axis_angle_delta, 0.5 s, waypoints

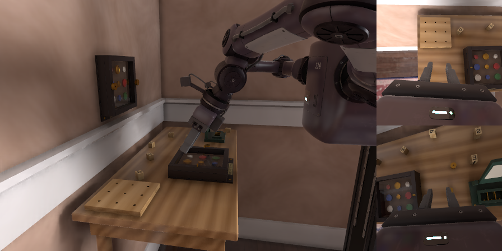R 467 -295 126, 47 10 -88, -5 -99 -14, 34. L 477 166 174, 50 -7 -87, -12 -99 1, 34. Base. Camera 368 771 383, 17 -95 -25, -98 -18 0

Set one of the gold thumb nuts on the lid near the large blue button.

right position: 0.3 -2.5 -7.8; rotation: -0.62 0.13 -0.77 12.9
left position: 0.1 3.6 1.5; rotation: 0.08 0.03 -1.00 1.4
base: 0.0 0.0 0.0
